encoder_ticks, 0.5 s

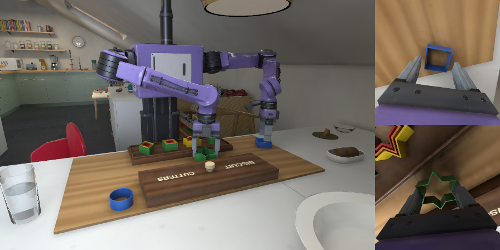R joints 89 12 72 87 65 85 -104, 472 17 42, 0 0 -100, 44 90 0, 72. L joints 111 74 49 117 63 82 -99, 425 334 59, 0 0 -100, -89 46 0, 73. Torso joints 705. Base. Camera 1150 -332 366, -89 36 -27, 37 93 1
3057,2189,2869,3036,2786,3020,864,72,3315,2887,2604,3376,2760,2981,917,73,705,0,0,2048

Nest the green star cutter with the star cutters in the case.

3148,2248,2894,3271,2794,3065,847,69,3316,2887,2604,3375,2761,2982,917,73,704,0,0,2048
